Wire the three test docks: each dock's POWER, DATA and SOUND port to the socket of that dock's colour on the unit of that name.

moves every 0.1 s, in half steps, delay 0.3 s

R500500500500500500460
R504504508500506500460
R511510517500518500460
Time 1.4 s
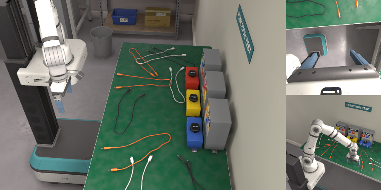C544 R420719468499600499493499400110e398605539

R520520537500536500460
R531530554500554500460
R538536568500566500460
R541538572500570500460
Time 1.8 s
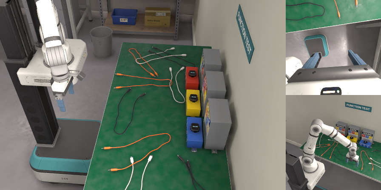C544 R422722472499600499479499402089e399605540

R543540573500572498460
R543540573502572498462
R541540574502572500500
R541540572502572500500
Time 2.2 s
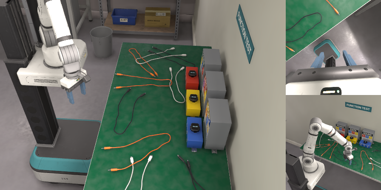C544 R431730487500600499434499425053e402604544

R543540571500572498500
R543540573500572498500
R543540573502572500500
R543540573502572500500
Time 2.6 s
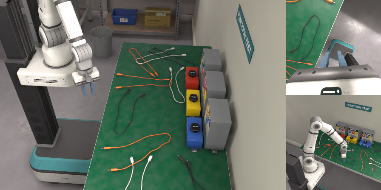C544 R440739503500600499405500469024e407605546

R541542574500574498500
R539542576500574498500
R539540574502572500500
R539540574502572500500
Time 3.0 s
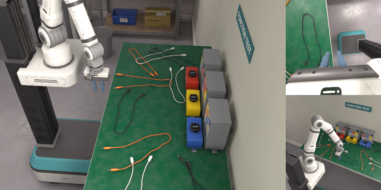C544 R449748519500600499403500523024e416607547

R537540576500572498500
R535540578500572498500
R531538576502572498500
R529538572502568500500
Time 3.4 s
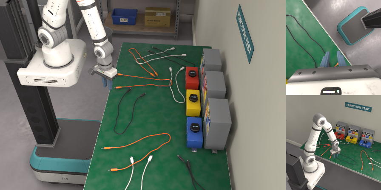C544 R457756535500600499428501569024e429611550

R522530561500554500500
R513520543500538500500
R505510522502522498500
hold
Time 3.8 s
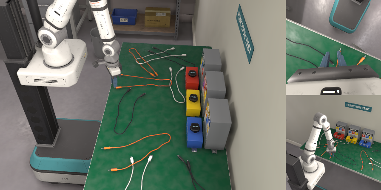C544 R463765551500600499471501596024e440616557

R500500502500502500500
hold
hold
R502502500
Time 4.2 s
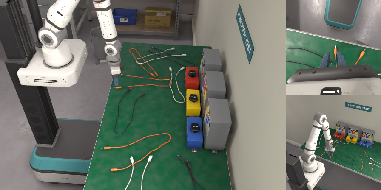C544 R464766553501600500478500598024e442617558

R506512504500502500500
R511524511500504500500
R511538513500504500500
R509544509500504500500
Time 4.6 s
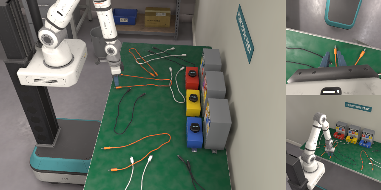C544 R464767553501600500479500598024e444618559

R504536506
R502524502
R500516500
R500516500
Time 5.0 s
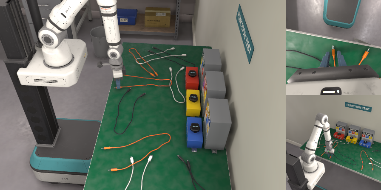C544 R466775555500600500481500598024e452624559

R500516500
R500520500
R500522500
hold
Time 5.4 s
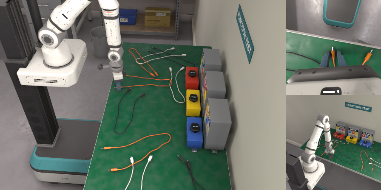C544 R466777555501600500481500598024e455626558

hold
R500512500
R500504500502502500476
hold
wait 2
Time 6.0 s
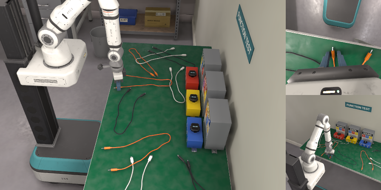C544 R466777555500600500481500598024e454626558

hold
hold
hold
hold
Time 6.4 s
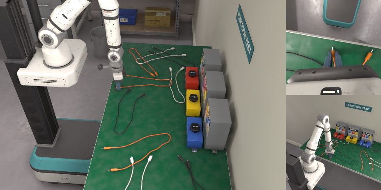C544 R466777555501600500482500598009e454626558

R502488502500492500500
R506468500500484500500
R517442491500468500500
R531428480500450500500
R544436473500436500500
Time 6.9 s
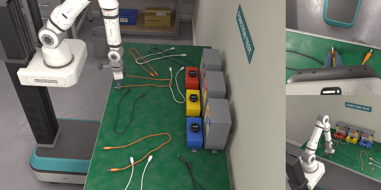C544 R467774555500600500476500597009e451624559

R554458467500430500500
R564480462500430500500
R568494460500430500500
R570502460498428500500
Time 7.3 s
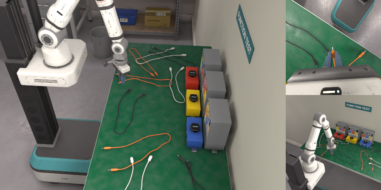C544 R476761550501600500437501578009e442617558

R570504460498428498500
R570506460500428498500
R569506458500428500500
R569506458500428500500
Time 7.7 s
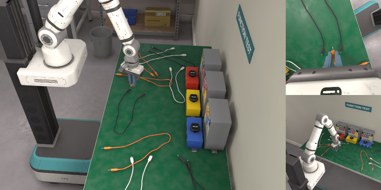C544 R491761541501600499406501535009e447621554

R570504460500428500500
R570504460500428498500
R569504458498428498500
R570506460498428500500
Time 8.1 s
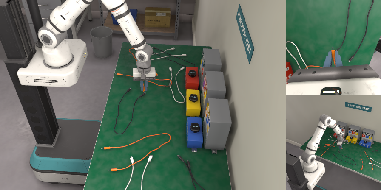C544 R506762532500600500402500482009e454628550

R570506460500428500500
R570506460500428500500
R569504458500428498500
R570508460500430498500
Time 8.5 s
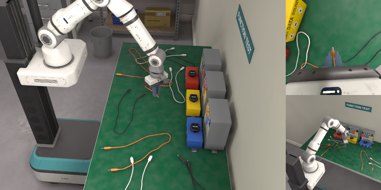C544 R521763523500600500425500434009e461637545

R570514460498432498500
R566524466498440500500
R558532474500454500500
R541534483500474498500
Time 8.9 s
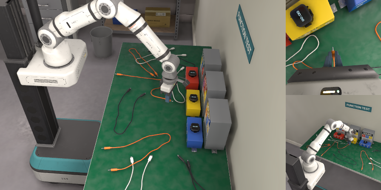C544 R536765514501600499468500405009e468649541

R524528492500488498500
R510514499
hold
hold
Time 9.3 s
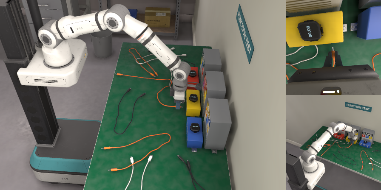C544 R546772510501600500491500400009e474662538

hold
hold
R506502494
R511502489
R511502491
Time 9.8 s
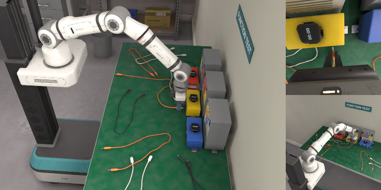C544 R546772510501600499491500400009e474662538

R508502497
R508500499
R508498499
R510498499
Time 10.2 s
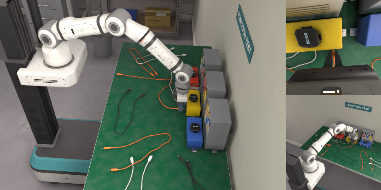C544 R548773508501600500491500400009e475665538

R510500499
R510500499
R512500499
hold
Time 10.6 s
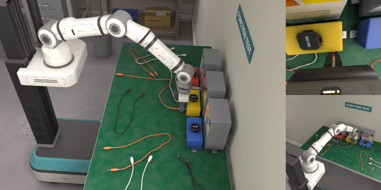C544 R550773508500600500491500400009e476667538

hold
hold
R516500497498500496500
R522500497
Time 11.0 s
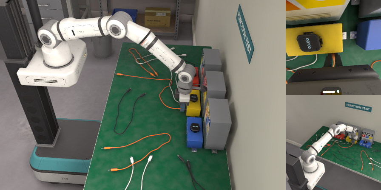C544 R551773508500600500491500400009e476668538

R522500499500500496500
hold
hold
R520500497
R522500497
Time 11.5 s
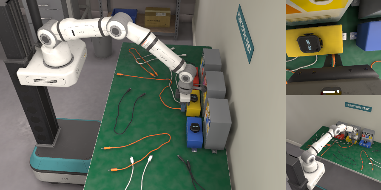C544 R551772508499600500491500400009e477670538

R524502496
R526502496497500492500
R528502496
R528502496
